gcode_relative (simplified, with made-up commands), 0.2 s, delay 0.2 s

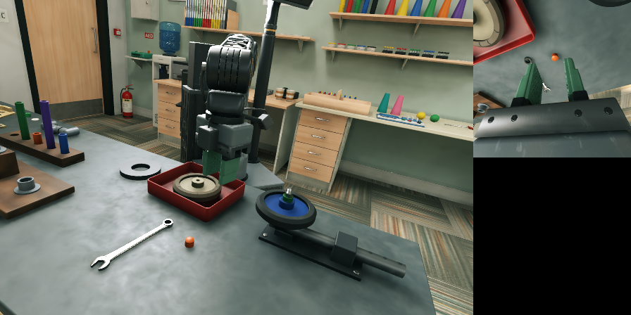R 490 -233 147, 0 0 -100, 93 37 0, 34. Base. Camera 905 -418 366, -82 43 -38, 42 90 11

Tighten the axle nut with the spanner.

G91 G1 X-13.9 Y-38.3 Z-15.9 A-0.3 B0.2 C1.8 S34.2
